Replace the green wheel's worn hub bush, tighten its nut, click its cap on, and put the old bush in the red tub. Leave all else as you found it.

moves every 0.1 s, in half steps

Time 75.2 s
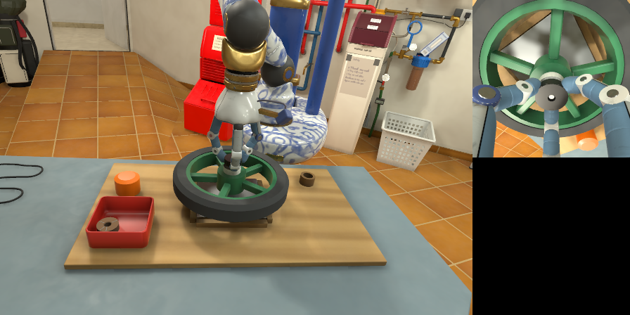C530 R505579384500600500410500455027t500479645i519510645m482511646e497501463

R500498500500612500500
R498498501500612500500e528484499
R498498501501612502500
R499498503501612502500e525486498
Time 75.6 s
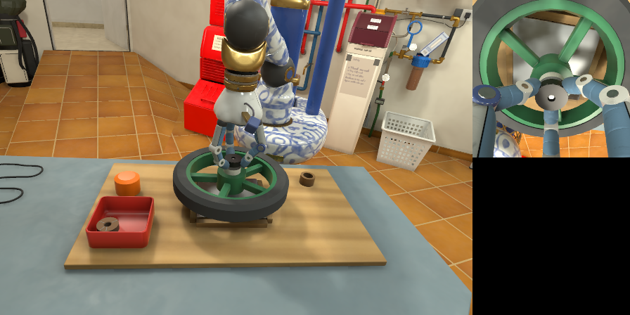C530 R505579384500600500407500537027t500479645i519511645m481511646e503497463

R501498502500606500500t500523488i470486481m530481479
R501498502500578500500t500508497i488495496m511493495
R501498502500544500500t500499500i500500501m500500501
R501498502500508500500t500499500i501501500m499500500
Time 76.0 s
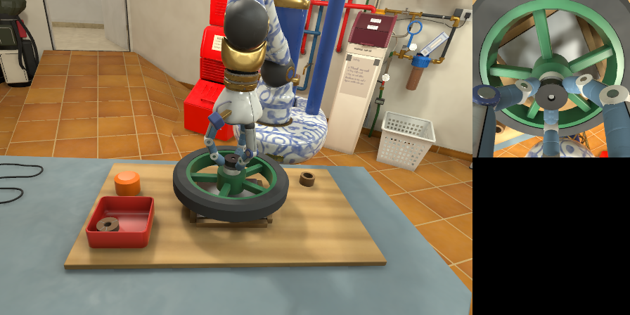C530 R505579384500600500443500582030t500477646i520511647m480511647e507495463

R501500502500474500500t500499499i501501499m499501499
R500500500500436500500t500499499i501501499m499501499e481510501
R500500500500404500500t500495500i504503500m494504500
R498500501500392500500t500491500i507504500m492505500
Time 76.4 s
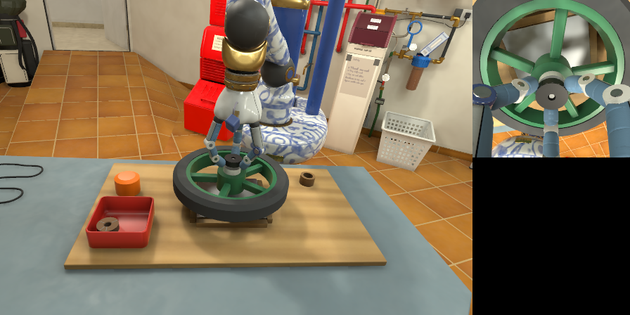C530 R505579384500600500414500551036t500474646i523513646m478513647e504497463

R500500500500390500500t500493501e470514502
R500500500500390500500m497502500
R500500500499388498500
R500500500499388498500e468522502
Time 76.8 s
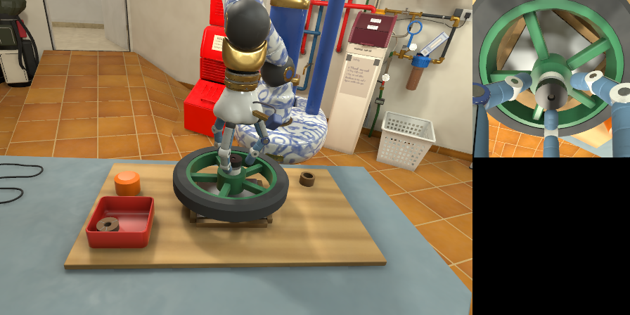C530 R505579384500600500404500471050t500467647i529516646m472516647e498500463

R500500500500388500500
R498500501500390500500e469524498
R502500499500390500500
R500500500500388500500e471526497
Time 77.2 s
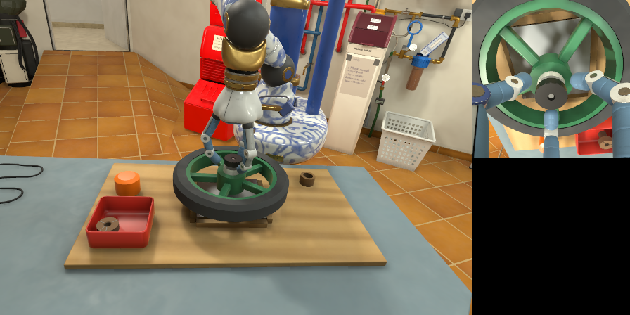C530 R505579384500600499457499410050t500467647i529516646m472517647e491504464

R500500500500388500500
R500500500502390499500e474528496
R500500500502390499500
R500500500500390500500e477530497
